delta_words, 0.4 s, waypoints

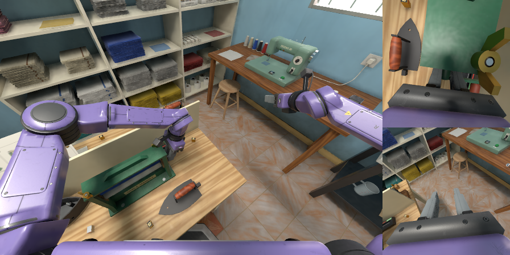R 346 383 475, -10 57 81, 99 0 11, 38. L -104 571 307, -30 93 -20, -55 0 83, 23. Base. Head 0 50. Camera 704, 0 77 64, 100 1 0

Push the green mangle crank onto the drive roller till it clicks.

R left 5 up 4 near 4 tipaway 0 L left 4 up 1 near 3 tipaway 0 close 23 B500500500 E501500
